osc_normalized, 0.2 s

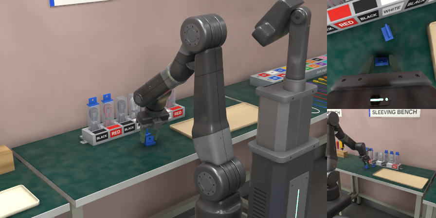R 484 -56 27, 33 -5 -94, -17 -98 -1, 44. Base. Camera -789 907 739, 73 -59 -35, -63 -77 -1

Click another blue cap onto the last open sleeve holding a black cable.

[0.000, 0.000, 0.000, 0.000, 0.000, 0.000, 0.58, 0.000, 0.000, 0.000]
